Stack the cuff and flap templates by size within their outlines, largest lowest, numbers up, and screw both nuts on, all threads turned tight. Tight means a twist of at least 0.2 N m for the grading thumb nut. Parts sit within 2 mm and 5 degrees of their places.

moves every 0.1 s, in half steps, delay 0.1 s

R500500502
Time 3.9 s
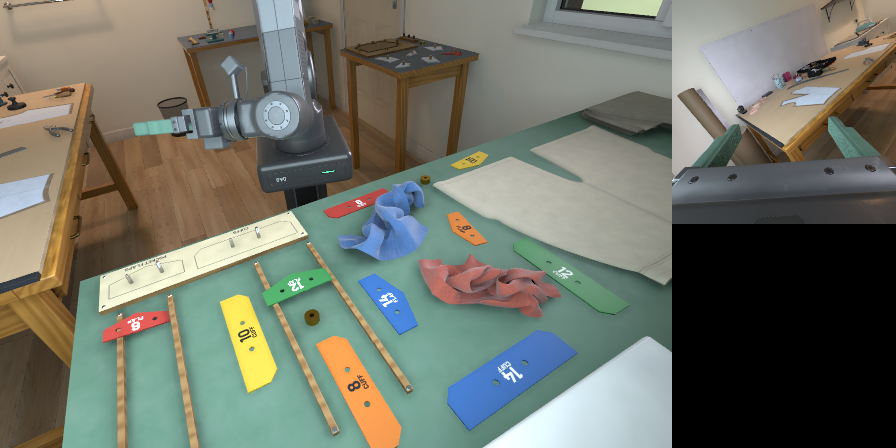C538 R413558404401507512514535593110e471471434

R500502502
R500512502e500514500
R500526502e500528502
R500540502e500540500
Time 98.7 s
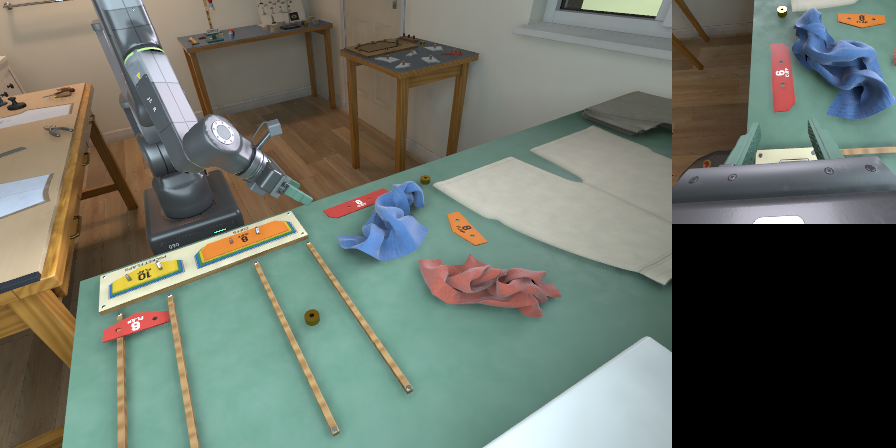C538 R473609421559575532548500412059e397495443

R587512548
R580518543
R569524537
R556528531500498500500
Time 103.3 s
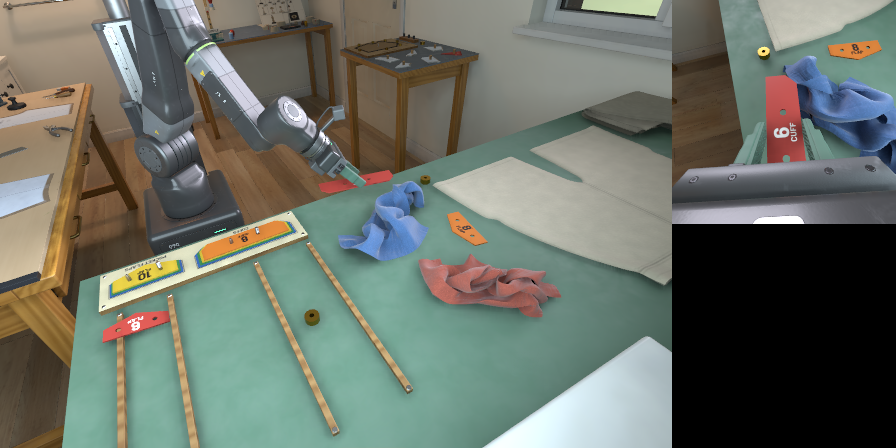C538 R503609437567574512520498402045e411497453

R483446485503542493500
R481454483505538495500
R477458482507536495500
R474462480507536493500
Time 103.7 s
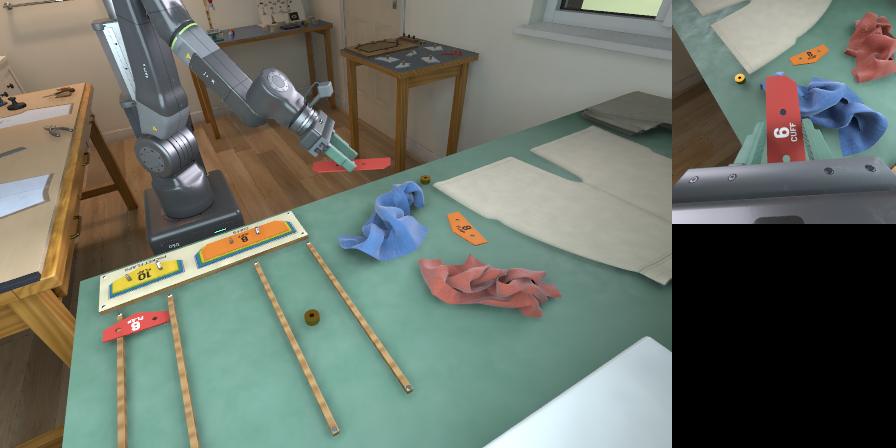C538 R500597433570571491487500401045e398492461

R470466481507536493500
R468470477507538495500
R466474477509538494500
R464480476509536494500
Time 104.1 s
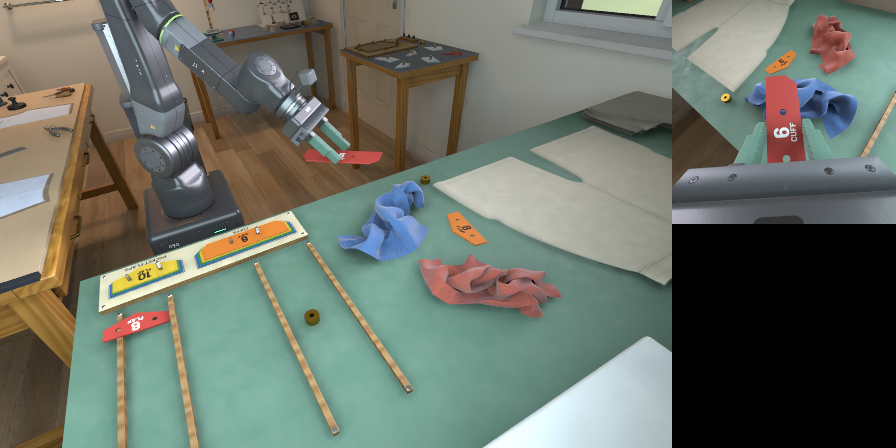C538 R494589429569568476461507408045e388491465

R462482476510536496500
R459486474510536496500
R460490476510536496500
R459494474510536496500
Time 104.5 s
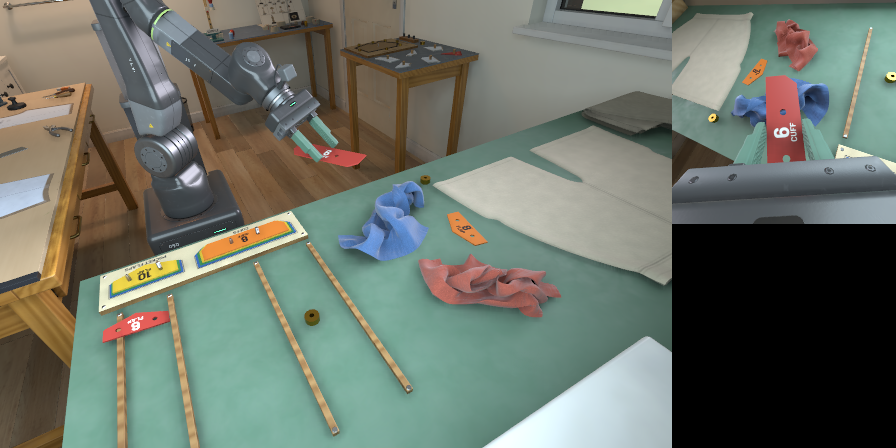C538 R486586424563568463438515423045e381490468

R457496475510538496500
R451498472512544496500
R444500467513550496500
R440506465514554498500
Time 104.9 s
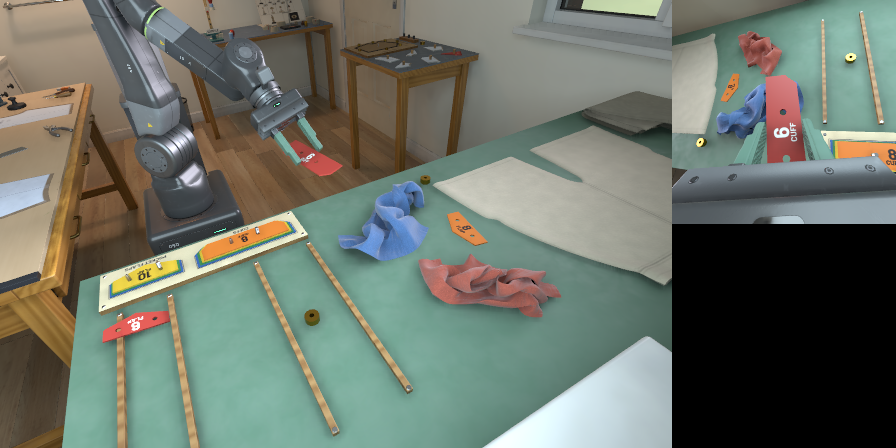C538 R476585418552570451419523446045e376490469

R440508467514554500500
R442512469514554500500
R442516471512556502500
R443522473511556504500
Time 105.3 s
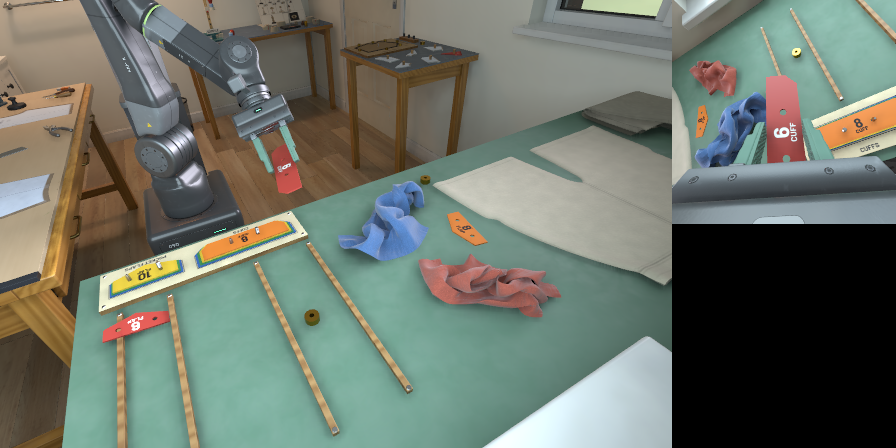C538 R463586411532575442405528485045e375490469

R445526475509556507500
R447530476510556509500
R452534480508554511500
R455538483506554513500
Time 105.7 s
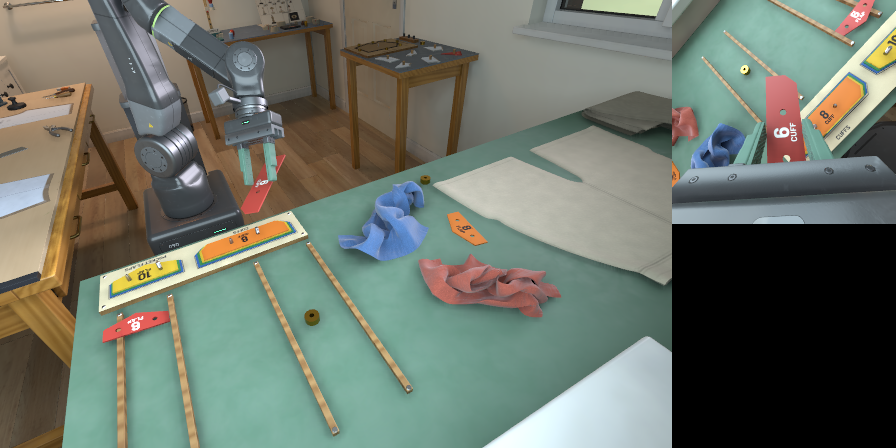C538 R451592405504581441407524527045e382490467

R459540486507554515500
R462542488505554517500
R466544491505552519500
R473542494503548520500
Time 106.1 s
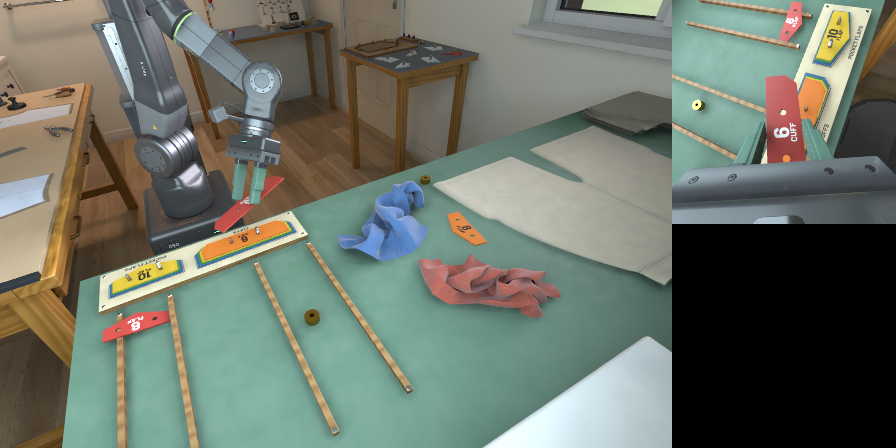C538 R442601402472582450423513563045e398492463

R477540498501544520500
R480538499501536518500
R484538499500530514500
R488532498499518508500
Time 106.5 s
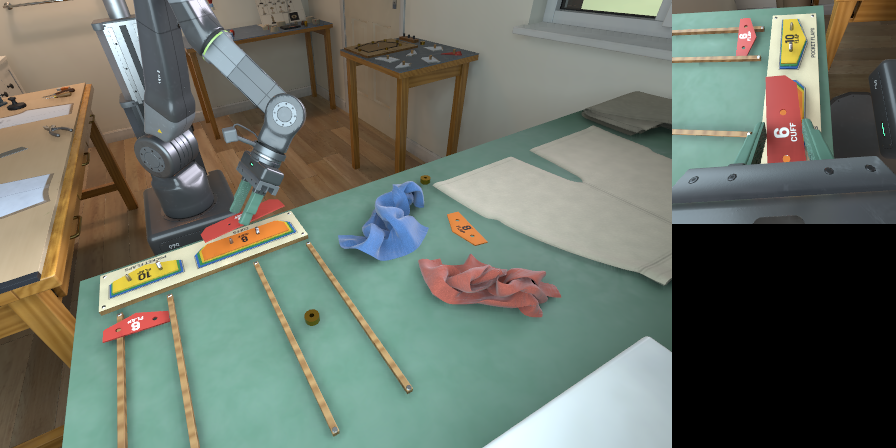C538 R437610401446577465447502585045e416498455

R492524499501508504500
R494512501
hold
hold
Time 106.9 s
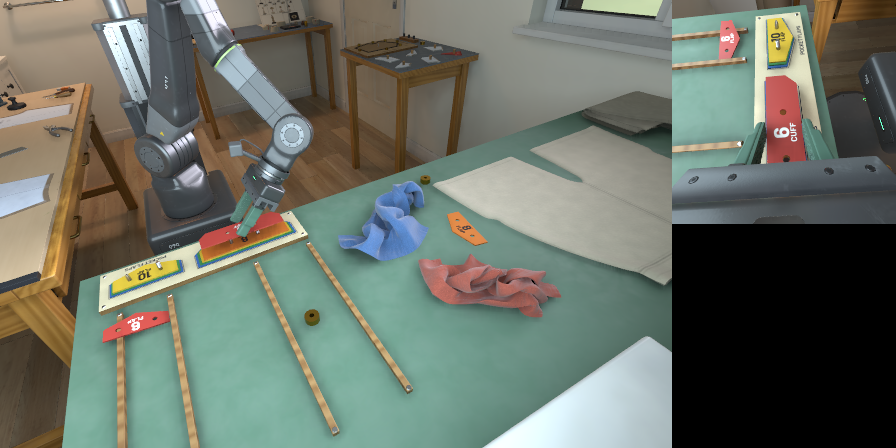C538 R436615401440574470455500589045e422502452

R500504500500498500500
R502508500
R502510500498498500500
R500510500
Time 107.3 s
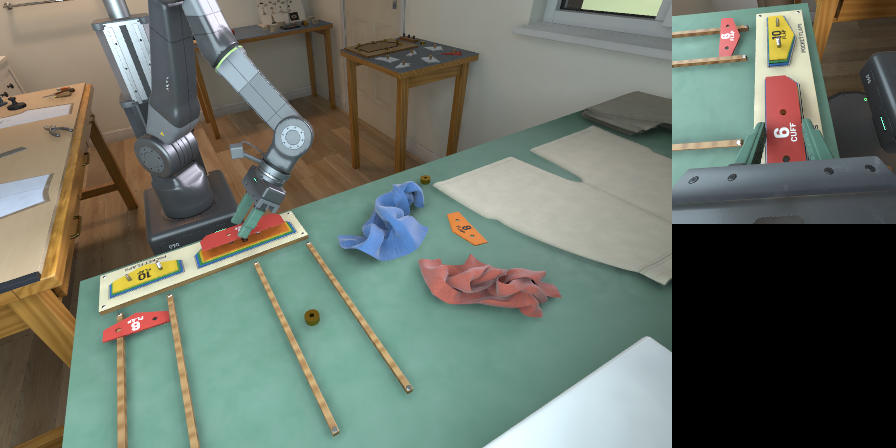C538 R436617401440574469454500589045e423502452

R498510500
R498512500
R498514500
R498514500
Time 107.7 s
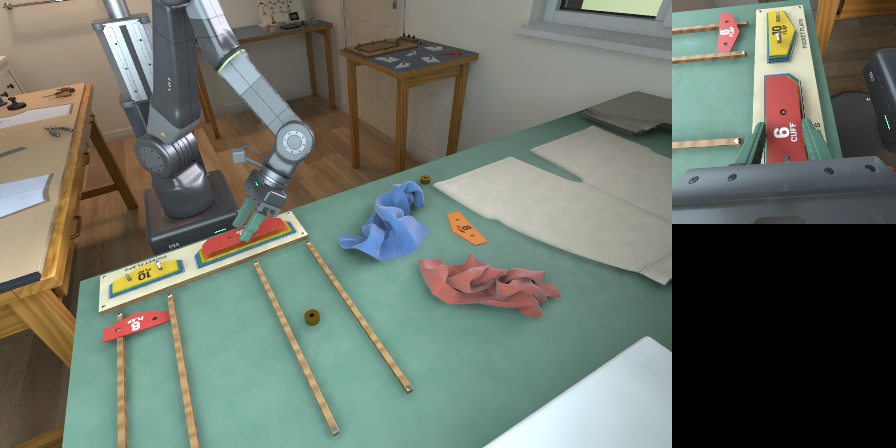C538 R436619401440574469454500589045e425503451

R498512500
hold
R498502500
hold
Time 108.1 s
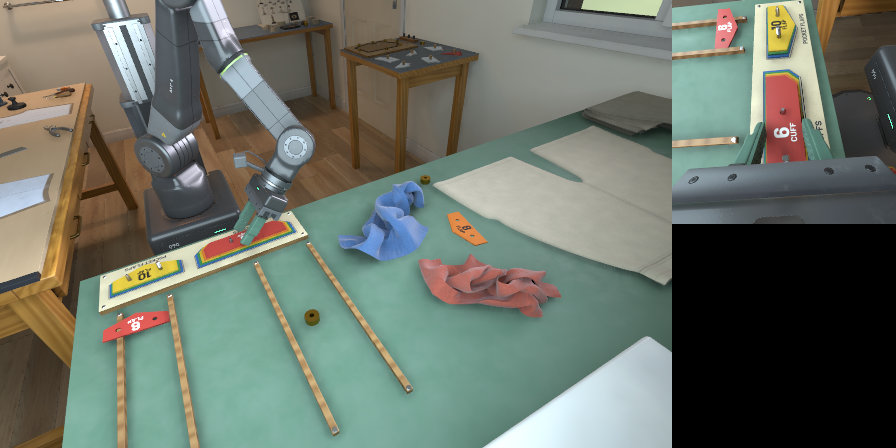C538 R436622401440574469453500589045e427504450

hold
R498500500500500500511
R498498500
hold
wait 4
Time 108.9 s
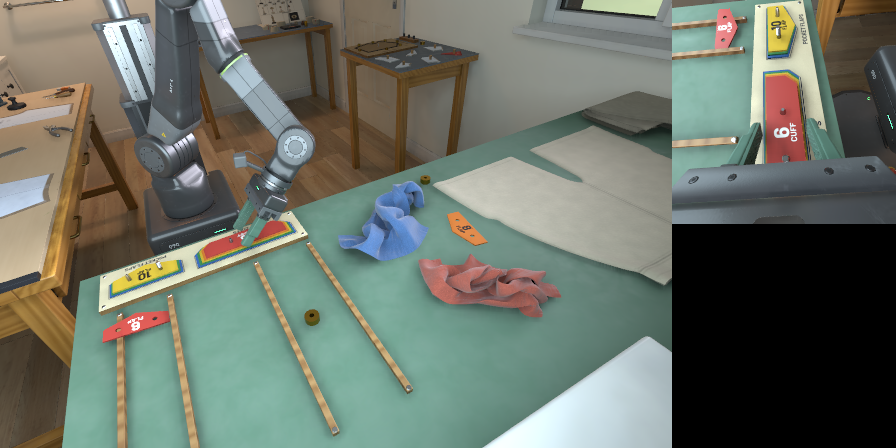C538 R436621401440574469453500589056e427504450

hold
R500482500
R504462499500496500500
R516444499500488500500
R532436499500478500507
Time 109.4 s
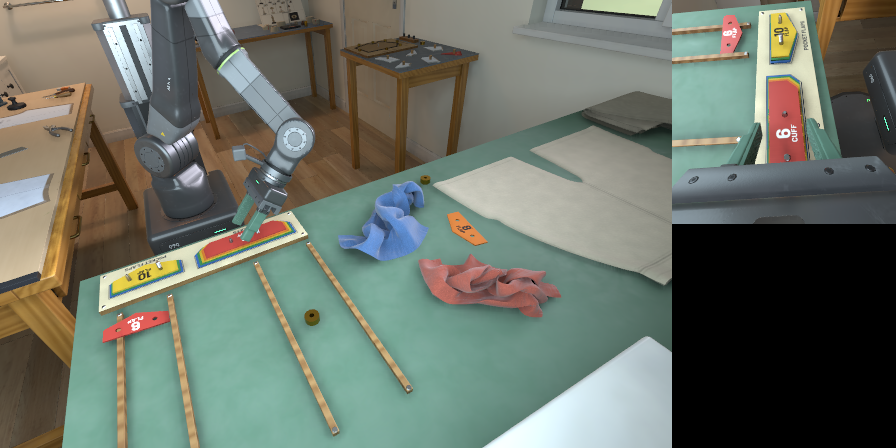C538 R437616401441574467451500587056e424503452

R561440500498472502500
R587450500498468502500
R603468499498466502500
R608480500498466502500
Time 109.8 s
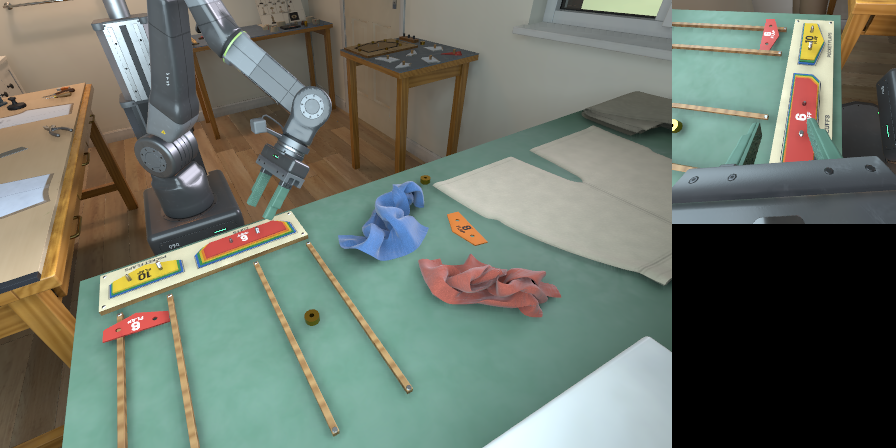C538 R452604401449573455434500575063e421500457

R610490502496466503500
R612496502496466501500
R612500502498464500500
R612500502498464500500
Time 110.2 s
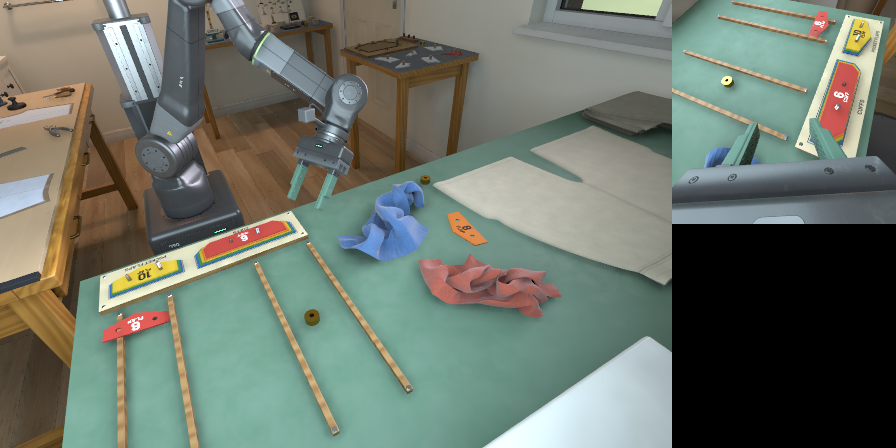C538 R477602401461571442417500556063e430505459

R612500502498466500500
R612500502498466500500
R612500502496464501500
R612500504496464499500
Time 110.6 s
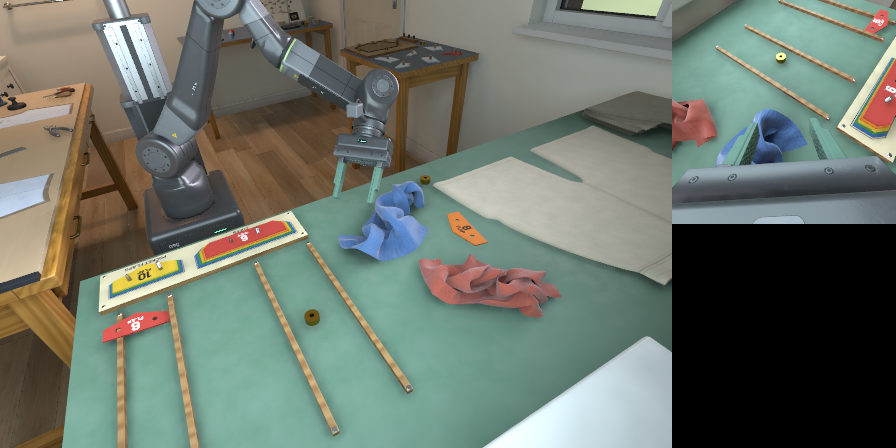C538 R501603402476570432406499533063e440511461

R614500503498466498500
R614500503498466498500
R612506504498464498500
R610512506498464498500
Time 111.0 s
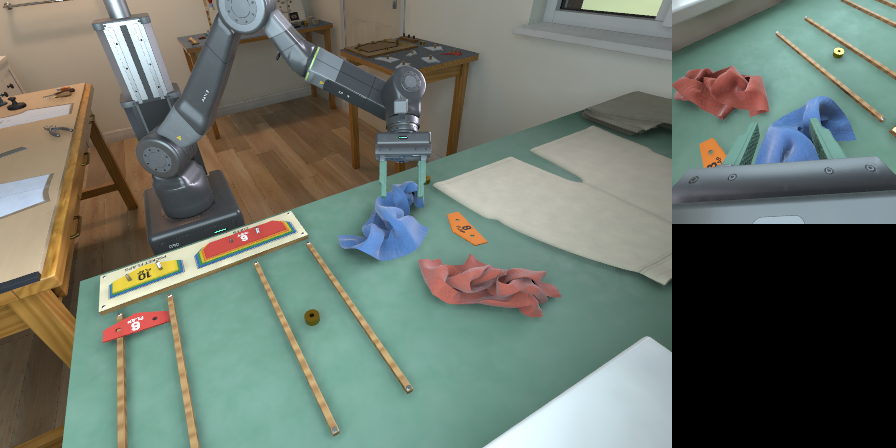C538 R527603403494568427400500508063e450519462

R606522505496466499500
R596532504498468498500
R578540503498472498500
R559544502498476498500
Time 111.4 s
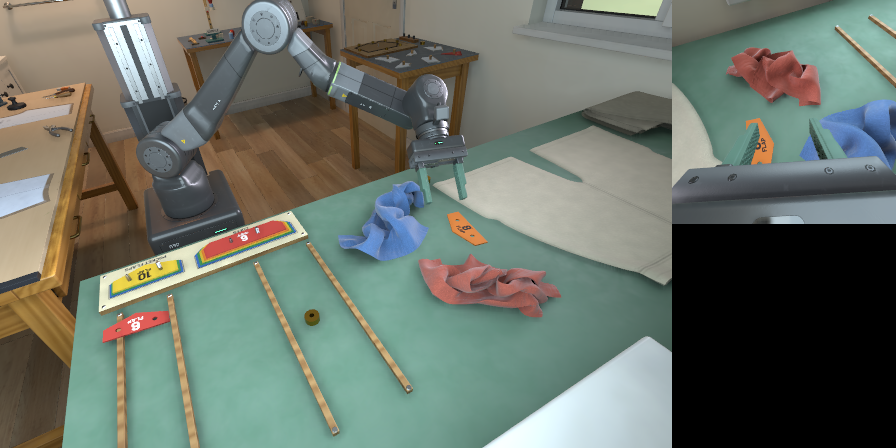C538 R549609404512567426401499483063e460529463

R541544501498482498500
R526538500500488498500
R514530500
R508520501
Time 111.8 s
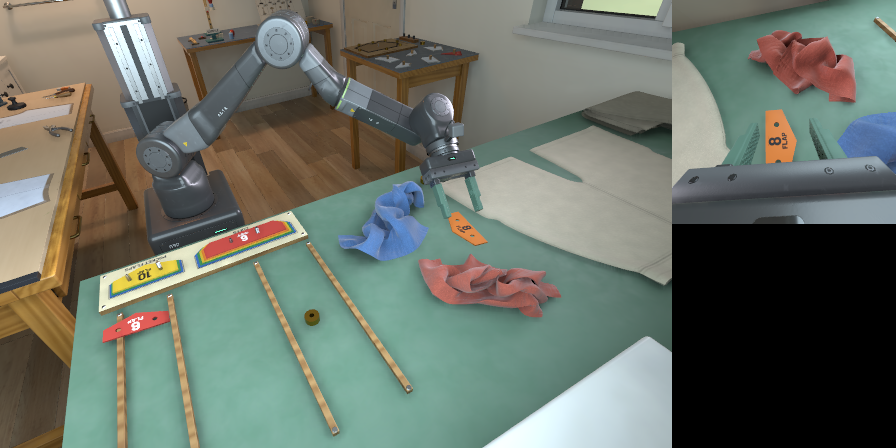C538 R557618405521566427404500472063e465537462

R502510502500498500500
hold
hold
hold
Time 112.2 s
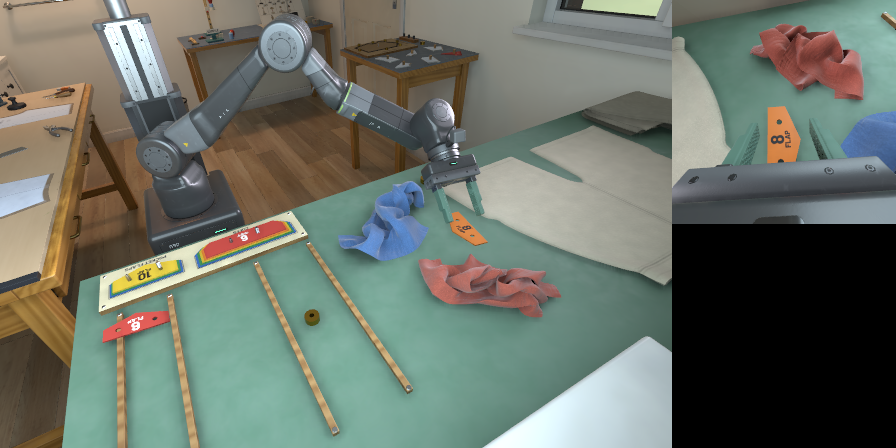C538 R558620405521566428404499471063e467539462

R498510500
R500522502500502498500
R500526502
R500524502
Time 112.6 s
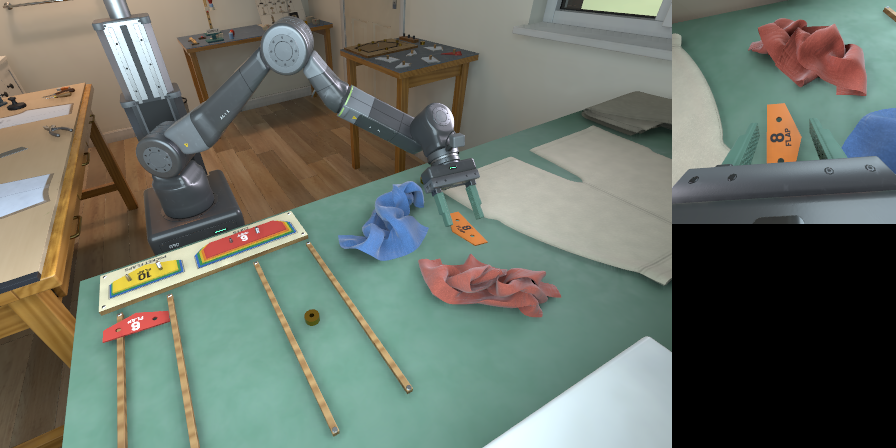C538 R558623405521565427404500472063e467540462

R498518500
R498512500
R498506500
hold
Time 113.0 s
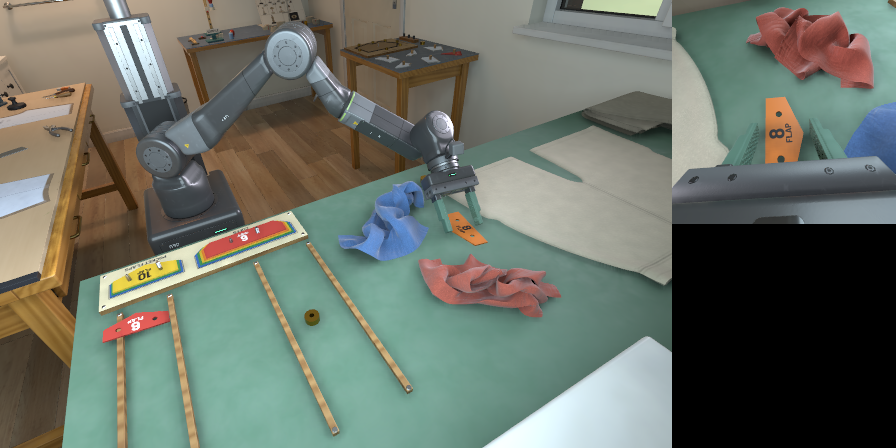C538 R559627405521565427404500472063e469542462

hold
R498500500500500500479
hold
hold
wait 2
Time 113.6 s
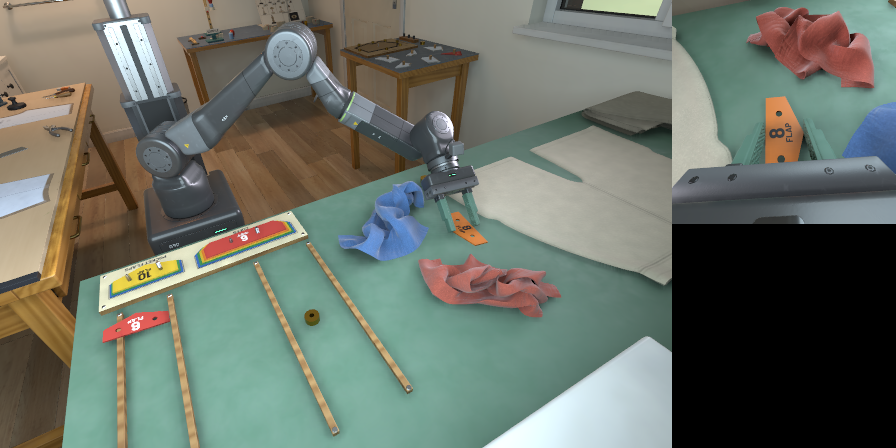C538 R559627405521565427404500472048e469543462

hold
R498500500500500500492
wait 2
R496482501
R494460499500502500500
R486436498500510500500
R473424496500516500500
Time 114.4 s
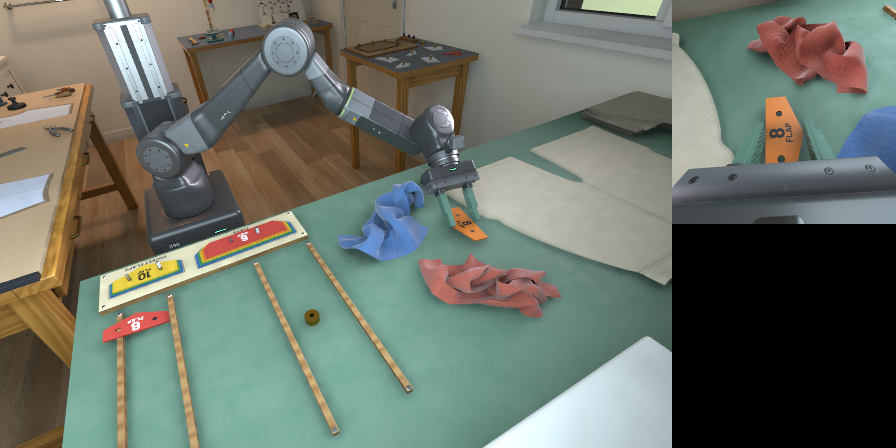C538 R558622405520565427404500474048e468541462

R450420492500520500500
R425424488500524498500
R402442484500526500500
R392462482500526500500
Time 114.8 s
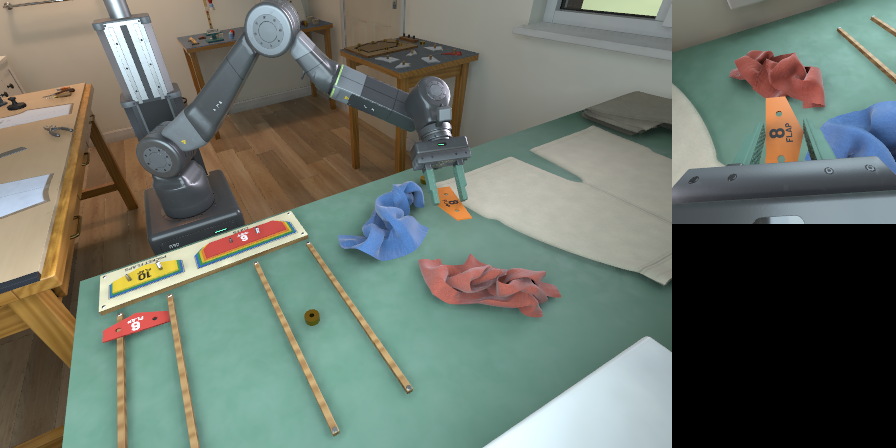C538 R546606403509565425401501489048e461531462

R385480481500526500500
R384490483500526500500
R383496481500526502500
R383498481500526502500
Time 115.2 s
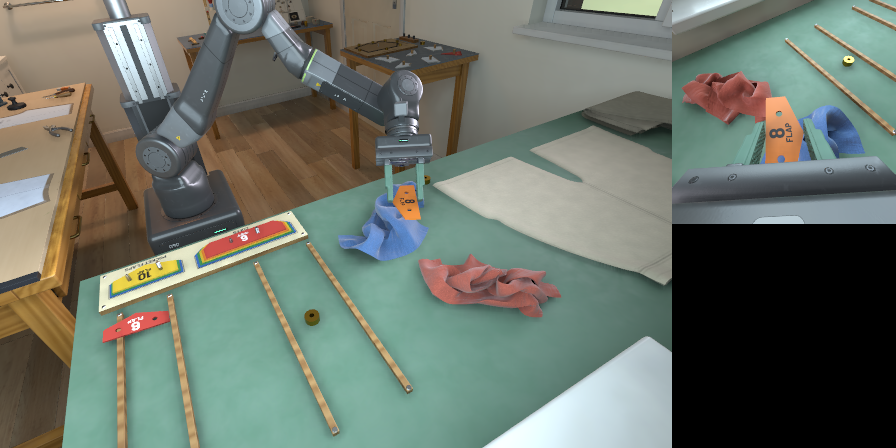C538 R522602399495565425400501508048e449519461

R384500483500526500500
R382500483500526500500
R381498481500526502500
R384498483500526502500
